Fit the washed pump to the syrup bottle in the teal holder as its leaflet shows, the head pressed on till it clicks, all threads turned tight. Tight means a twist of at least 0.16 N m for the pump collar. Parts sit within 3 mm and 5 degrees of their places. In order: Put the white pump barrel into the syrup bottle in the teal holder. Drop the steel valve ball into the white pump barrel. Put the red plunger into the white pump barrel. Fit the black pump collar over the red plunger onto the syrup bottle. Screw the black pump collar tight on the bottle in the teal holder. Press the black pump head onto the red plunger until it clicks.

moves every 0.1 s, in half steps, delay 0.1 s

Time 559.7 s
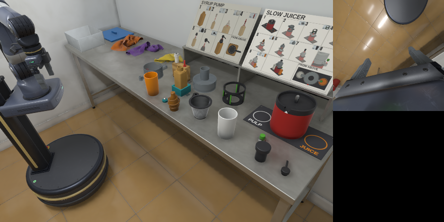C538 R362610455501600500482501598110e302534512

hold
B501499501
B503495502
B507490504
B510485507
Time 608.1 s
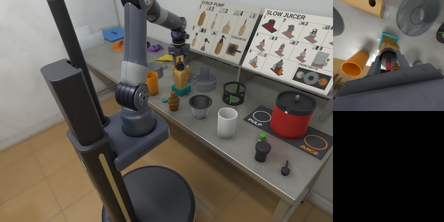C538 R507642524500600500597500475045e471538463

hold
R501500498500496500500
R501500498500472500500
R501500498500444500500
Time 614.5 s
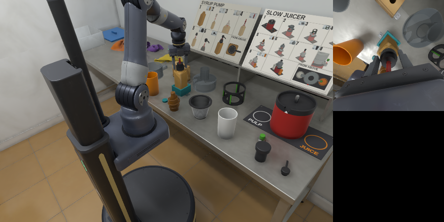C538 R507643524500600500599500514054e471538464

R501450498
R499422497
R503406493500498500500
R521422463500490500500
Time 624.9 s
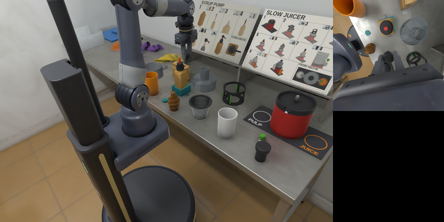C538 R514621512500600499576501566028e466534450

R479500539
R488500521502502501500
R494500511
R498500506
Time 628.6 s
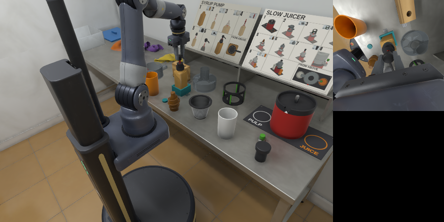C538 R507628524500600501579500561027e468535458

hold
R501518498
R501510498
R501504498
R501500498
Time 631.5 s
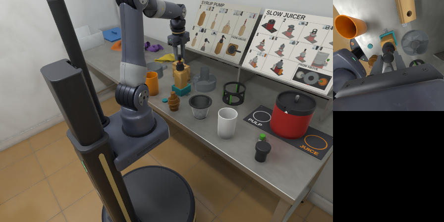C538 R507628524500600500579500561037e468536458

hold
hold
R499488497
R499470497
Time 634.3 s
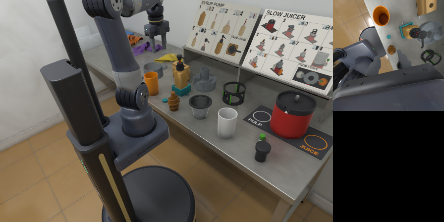C538 R482606503499600500579500561050e451532427

done
